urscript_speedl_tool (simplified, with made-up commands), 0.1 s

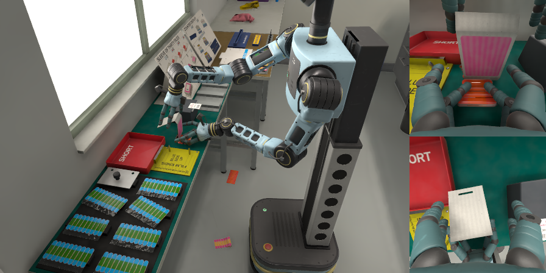R -176 768 1178, -23 97 9, 37 0 93, 112, tips 18 -66 131, 19 66 131, -19 66 131, -19 -66 131. L -127 846 1140, -93 31 20, 21 0 98, 107, tips 19 57 131, 19 -66 131, -19 -20 131, -19 19 131. Base. Camera 1675, -2 60 80, 100 3 0

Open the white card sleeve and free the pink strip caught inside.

right: speedl(in_tool([0.000, 0.000, 0.000, 0.00, 0.00, 0.00]), a=5)
right: rq_move(0)
right: set_thumb([0.000, 0.000, 0.000])
right: set_index([0.000, 0.000, 0.000])
right: set_middle([0.000, 0.000, 0.000])
right: set_ring([0.000, 0.000, 0.000])
left: speedl(in_tool([-0.016, 0.002, 0.001, 0.00, 0.00, 0.00]), a=5)
left: rq_move(10)
left: set_thumb([0.000, 0.000, 0.000])
left: set_index([0.000, 0.000, 0.000])
left: set_middle([0.000, 0.000, 0.000])
left: set_ring([0.000, 0.000, 0.000])
set_base([0.000, 0.000, 0.00])
